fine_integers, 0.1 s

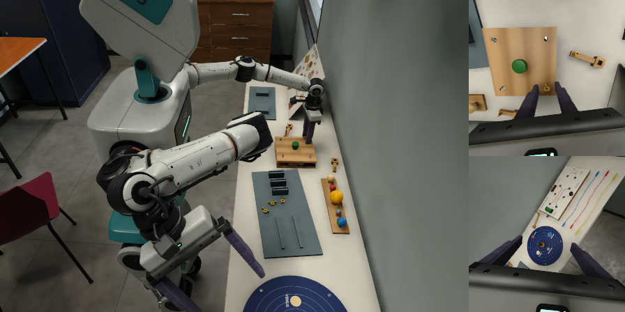R 312 -464 403, 55 -15 -82, -79 -42 -45, 128. L 579 441 56, 0 0 -100, -18 98 0, 43. Base. Camera 351 -745 986, -6 74 -67, 100 8 -1
31193,-46423,40267,-23520,15679,-8461,12800,57908,44112,5618,2843,-31285,19,4250,0,0,0

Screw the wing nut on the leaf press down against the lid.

31163,-46445,40280,-23512,15677,-8468,12800,57930,44093,5703,2842,-31306,24,4253,-2,3,1
